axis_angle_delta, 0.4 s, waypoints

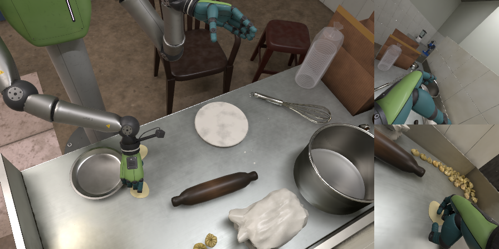R 619 109 6, 4 -2 -100, 97 -25 5, 12, tips 17 28 106, 17 66 108, 6 43 74, -10 40 66, -21 39 59. L 513 445 484, 99 -3 -16, -2 -100 3, 96, tips 15 12 123, 21 -106 124, 4 -106 125, -13 -107 122, -28 -104 102. Camera 1025 75 978, -49 25 -83, 38 92 5

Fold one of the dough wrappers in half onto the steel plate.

right position: 0.0 0.0 -1.0; rotation: 0.94 0.30 0.14 0.5; thumb: 0.0 0.0 0.0; index: 0.0 0.0 -0.1; middle: 0.1 0.0 0.0; ring: 0.0 0.0 0.0; little: 0.0 0.0 0.0
left position: 0.0 0.0 0.0
